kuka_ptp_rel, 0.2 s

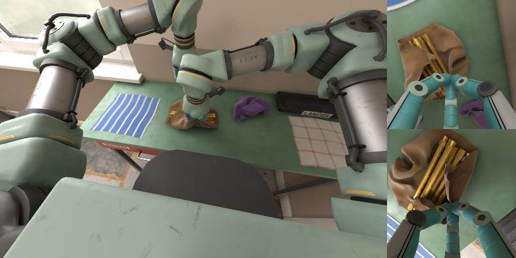R joints 104 5 -99 114 -126 97 73, 420 58 850, 28 3 -96, -95 -12 -28, 0, tips 0 -7 147, 7 3 149, -2 4 148. L joints 98 27 -80 98 -136 125 36, 534 116 927, 18 3 -98, 97 16 19, 0, tips 0 7 147, 7 -3 148, -6 -4 147. Torso joints 225. Base. Head 10 56. Camera 96 13 1249, 55 10 -83, 17 -99 0

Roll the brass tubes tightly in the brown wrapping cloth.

R: PTP_REL {A1 -0.07, A2 -0.07, A3 -0.13, A4 0.68, A5 -0.48, A6 0.08, A7 0.78}
R: GRIP(52.4)
L: PTP_REL {A1 0.46, A2 0.02, A3 0.14, A4 0.55, A5 0.27, A6 0.49, A7 0.31}
